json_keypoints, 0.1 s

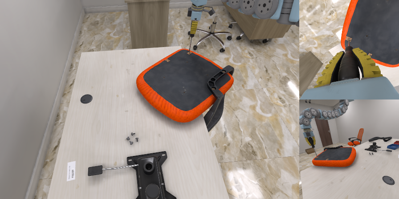R 797 -69 236, 0 0 -100, -82 58 0, 17. Base. Camera -20 592 854, 57 -25 -78, -43 -90 -2
{"arm": {"points": [796.8, -69.9, 355.9, 812.6, -80.2, 235.9, 782.1, -58.6, 235.9]}, "base": [0.0, 0.0, 0.000]}

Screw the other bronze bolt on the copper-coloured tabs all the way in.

{"arm": {"points": [796.0, -69.2, 353.9, 801.5, -80.5, 233.9, 790.4, -58.9, 233.9]}, "base": [0.0, -0.1, 0.000]}
